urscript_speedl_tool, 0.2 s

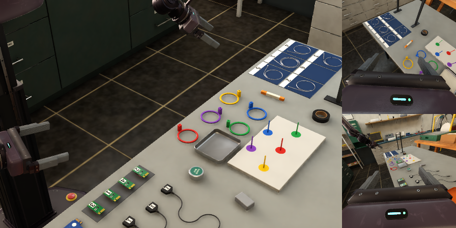R -290 761 868, 83 14 53, 53 9 -85, 110. L 134 803 1461, 76 64 9, 11 1 -99, 110. Camera 1028, -1 62 79, 100 1 0

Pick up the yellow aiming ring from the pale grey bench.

speedl(in_tool([0.000, 0.000, 0.000, 0.00, 0.00, 0.00]), a=5) # right
rq_move(0) # right
speedl(in_tool([0.070, 0.101, 0.010, 0.10, 0.18, -0.13]), a=5) # left
rq_move(0) # left
